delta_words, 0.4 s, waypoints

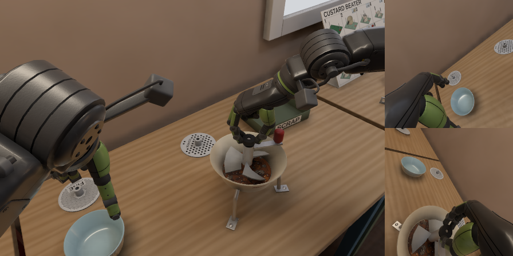R 97 393 446, -1 100 1, -94 -2 34, 20, tips 16 30 123, 24 66 125, 5 65 125, -10 42 56, -22 42 51. L -163 309 263, 0 100 0, 55 0 -83, 96, tips 15 12 123, 23 -106 124, 6 -106 125, -10 -40 66, -21 -39 60. Base. Camera 590, -5 62 78, 100 7 0

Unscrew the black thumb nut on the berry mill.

R down 1 away 1 ccw 8 close 15t501526489i498484495m500487495r500500500l501500500 L right 0 tipaway 0t500500500i500500500m500500500r500500500l500500500 B500500500
